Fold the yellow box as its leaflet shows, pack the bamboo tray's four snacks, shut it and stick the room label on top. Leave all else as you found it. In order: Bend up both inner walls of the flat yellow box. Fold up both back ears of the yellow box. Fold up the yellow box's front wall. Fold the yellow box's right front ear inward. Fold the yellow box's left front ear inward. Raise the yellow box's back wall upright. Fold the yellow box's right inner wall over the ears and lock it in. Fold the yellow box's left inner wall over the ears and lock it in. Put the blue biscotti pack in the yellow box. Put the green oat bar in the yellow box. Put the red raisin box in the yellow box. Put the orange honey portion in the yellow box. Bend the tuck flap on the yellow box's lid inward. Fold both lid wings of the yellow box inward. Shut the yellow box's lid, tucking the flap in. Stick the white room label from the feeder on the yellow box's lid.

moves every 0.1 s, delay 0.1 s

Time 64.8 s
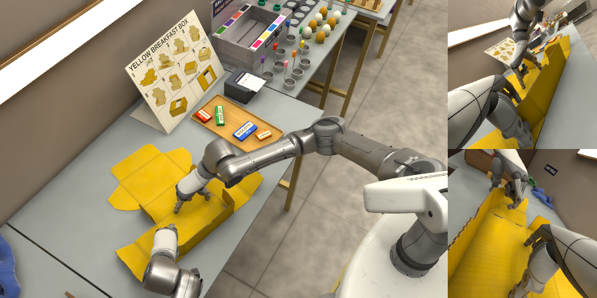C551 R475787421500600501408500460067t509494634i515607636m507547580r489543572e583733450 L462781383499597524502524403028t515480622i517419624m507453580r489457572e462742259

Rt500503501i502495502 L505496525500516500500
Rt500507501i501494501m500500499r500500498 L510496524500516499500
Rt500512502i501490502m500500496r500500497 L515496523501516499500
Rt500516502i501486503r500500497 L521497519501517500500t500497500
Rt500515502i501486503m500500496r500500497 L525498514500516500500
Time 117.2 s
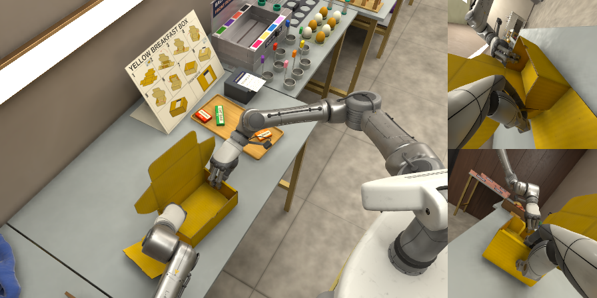C551 R499777438478594474437466430005t518545631i525566635m507566636r489547560e608718463 L458778399461587531450509414000t518459622i520444624m507451567r489453560e455735276

R501509500505500495500t500508497i499490497 Lt501478489
R502508499504500496500t500508497 L498499498t501478489
R503508500t500508497m500490496 Lt501478489
R503508500501500498500t500508497 Lt501478489
Rt500507497 Lt501478489
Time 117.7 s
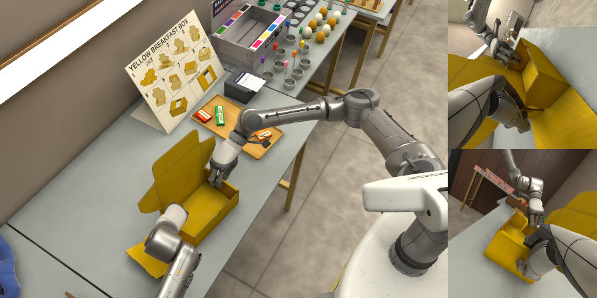C551 R499778438482596479436473428004t518545631i526566636m507566636r489546560e606716464 L459778399461587531450509414000t518459623i520444624m507451567r489453560e455735276

Rt500507497 Lt501478489
Rt500507497 Lt500485493i502513493
Rt500507497 L499499499t500496499i500503499
Rt500507497 L500498499t500501500i500499500
Rt500507497 L500499500500499500500
Rt500508498 L500499500t500501499
Rt500508498 Li500499500
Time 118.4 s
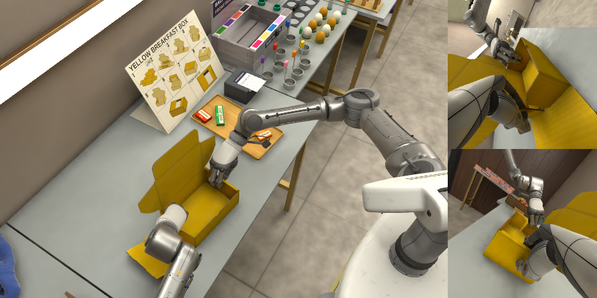C551 R499778438482596480436473428004t518545631i526565636m507566636r489546560e606716464 L458778399461587531451509413000t518461623i520443624m507451567r489453560e455736276

Rt500508498 Lt499503500i499496500
Rt500508497 Lt499507500i498489500m500501505r500502504
Rt500508497 Lt499510500i498487500m500502508r500501506
Rt500508497 Lt499506500i499491500m500501509r500501506
L501498500t500502500m499500507r500501506
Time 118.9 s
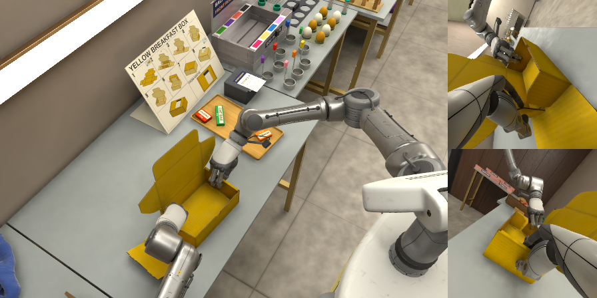C551 R499778438482596480436473428004t518545632i526565636m507566636r489546560e606716464 L458778399461587531451509413011t516469622i518430624m507453575r489455566e455736276

L503491499m499500505r500502505
L504481496
L505471493i499501500m500500502
L504466490500500498500r500500501
L500470488501498492500i500501500
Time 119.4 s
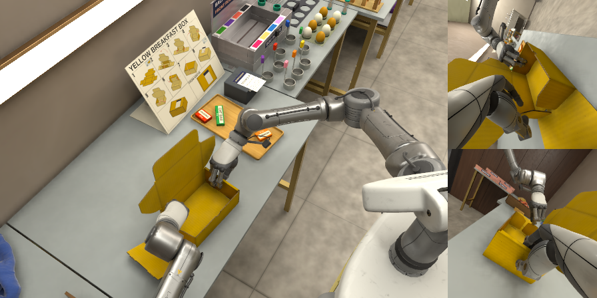C551 R499778438482596480436473428004t518545632i526565636m507566636r489546560e606716464 L460767396461587531451509413011t516469623i518430624m507453580r489457571e452730274

L495476486502496485500
L492480485502496482500
L492482486502496483500
L496488492502498489500
hold
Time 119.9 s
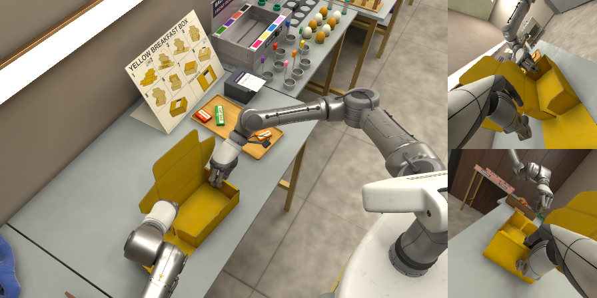C551 R499778438482596480436473428004t518545632i526565636m507566636r489546560e606716464 L458758389482593533461524411011t516469622i518430624m507453580r489457571e449721264

L501500500500500499500
hold
hold
Lt499503503i500497503m500500505
Lt497515510i498480511m499493526
Lt494531512i504466512m498467548
